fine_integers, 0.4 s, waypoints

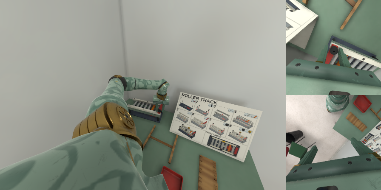R 379 -161 1319, 0 0 -100, 0 100 0, 110. L 388 576 923, 0 0 -100, -88 48 0, 33. Base. Head 72 32. Camera 91 86 1404, 27 81 -53, 95 -31 0
37893,-16074,131866,13,31406,6,11000,38806,57589,92293,16054,-26998,-51,3350,0,0,0,12520,5530

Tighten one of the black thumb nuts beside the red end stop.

37971,-16045,131839,-4,31422,4,11000,38859,57642,92169,22920,-21431,-55,3349,-1,-4,3,12509,5532
